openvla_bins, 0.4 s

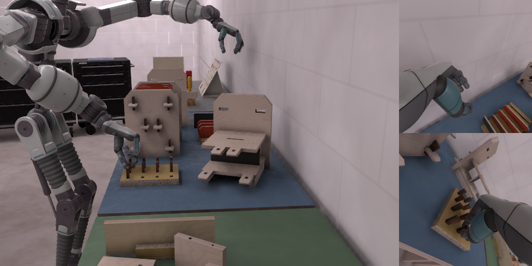R -260 113 1512, 13 97 -20, 99 -14 -4, 0, tips 21 46 153, 25 70 155, 9 55 87. L 160 -440 2162, -6 97 -22, -99 -3 16, 42, tips 21 -27 153, 34 -89 154, 9 -89 154. Base. Camera 565, -1 -96 -26

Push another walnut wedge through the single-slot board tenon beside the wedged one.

128 123 127 128 128 128 0 128 131 127 129 126 127 128 128 124 128 128 128 128 128 128 90 128 128 128 128 128 128 128 128 128 128 128 128
